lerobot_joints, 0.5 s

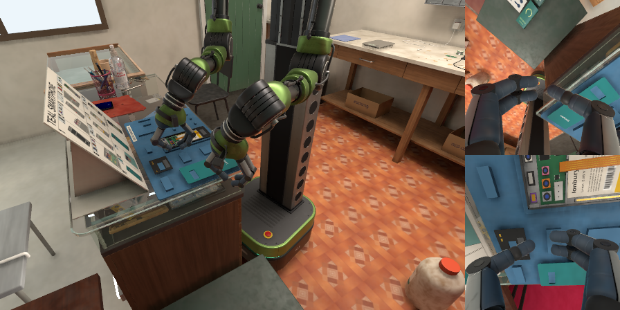R joints -35 13 84 -33 -70 -127, 538 31 37, 3 -1 -100, -97 24 -3, 21, tips 0 -19 130, 12 18 131, -12 19 131. L joints 17 10 93 40 -95 103, 535 286 57, 0 0 -100, 41 -91 0, 13, tips 0 16 130, 12 -14 131, -12 -14 131. Torso joints 787. Base. Camera 862 657 501, -54 -60 -59, -73 69 -3
{"right_j1.pos": -35.5, "right_j2.pos": 13.3, "right_j3.pos": 84.1, "right_j4.pos": -32.8, "right_j5.pos": -70.4, "right_j6.pos": -126.9, "right_grip.pos": 16, "right_thumb_x.pos": 0.0, "right_thumb_y.pos": -19.2, "right_thumb_z.pos": 129.7, "right_index_x.pos": 11.5, "right_index_y.pos": 18.2, "right_index_z.pos": 130.7, "right_middle_x.pos": -11.5, "right_middle_y.pos": 19.0, "right_middle_z.pos": 130.7, "left_j1.pos": 17.0, "left_j2.pos": 9.7, "left_j3.pos": 92.6, "left_j4.pos": 40.0, "left_j5.pos": -94.8, "left_j6.pos": 103.2, "left_grip.pos": 10, "left_thumb_x.pos": 0.0, "left_thumb_y.pos": 15.6, "left_thumb_z.pos": 129.6, "left_index_x.pos": 11.5, "left_index_y.pos": -14.2, "left_index_z.pos": 130.7, "left_middle_x.pos": -11.5, "left_middle_y.pos": -14.2, "left_middle_z.pos": 130.7, "t1.pos": 787.1, "forward.pos": 0.0, "left.pos": 0.0, "turn_left.pos": 0.0}

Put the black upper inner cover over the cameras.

{"right_j1.pos": -34.2, "right_j2.pos": 19.7, "right_j3.pos": 70.2, "right_j4.pos": -35.6, "right_j5.pos": -62.1, "right_j6.pos": -122.6, "right_grip.pos": 16, "right_thumb_x.pos": 0.0, "right_thumb_y.pos": -18.6, "right_thumb_z.pos": 129.5, "right_index_x.pos": 11.5, "right_index_y.pos": 18.6, "right_index_z.pos": 130.6, "right_middle_x.pos": -11.5, "right_middle_y.pos": 19.0, "right_middle_z.pos": 130.3, "left_j1.pos": 17.0, "left_j2.pos": 9.6, "left_j3.pos": 92.8, "left_j4.pos": 40.0, "left_j5.pos": -94.8, "left_j6.pos": 103.2, "left_grip.pos": 10, "left_thumb_x.pos": 0.0, "left_thumb_y.pos": 15.7, "left_thumb_z.pos": 130.0, "left_index_x.pos": 11.5, "left_index_y.pos": -14.2, "left_index_z.pos": 130.8, "left_middle_x.pos": -11.5, "left_middle_y.pos": -13.9, "left_middle_z.pos": 130.6, "t1.pos": 787.2, "forward.pos": 0.2, "left.pos": -0.1, "turn_left.pos": 0.0}
